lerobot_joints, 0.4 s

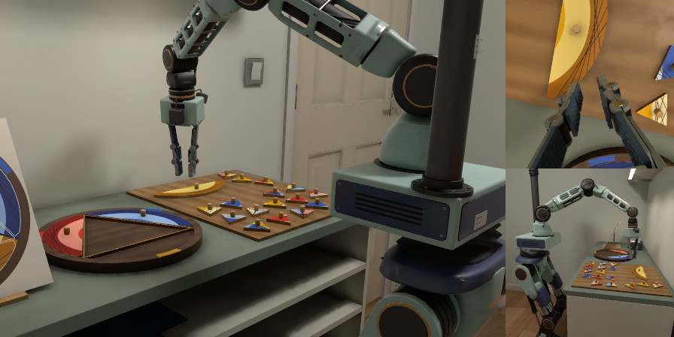R joints -28 56 -38 77 30 53 50, 644 23 95, 7 -13 -99, -88 -47 0, 24. Torso joints 397. Base. Camera -410 918 410, 66 -72 -22, -73 -68 4
{"j1.pos": -27.8, "j2.pos": 56.5, "j3.pos": -37.9, "j4.pos": 76.9, "j5.pos": 29.5, "j6.pos": 53.4, "j7.pos": 49.5, "grip.pos": 17, "t1.pos": 397.2, "forward.pos": 0.0, "left.pos": 0.0, "turn_left.pos": 0.0}

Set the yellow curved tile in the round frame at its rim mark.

{"j1.pos": -12.0, "j2.pos": 60.3, "j3.pos": -28.6, "j4.pos": 64.8, "j5.pos": 27.9, "j6.pos": 59.7, "j7.pos": 15.7, "grip.pos": 17, "t1.pos": 396.8, "forward.pos": 0.0, "left.pos": 0.3, "turn_left.pos": 0.0}
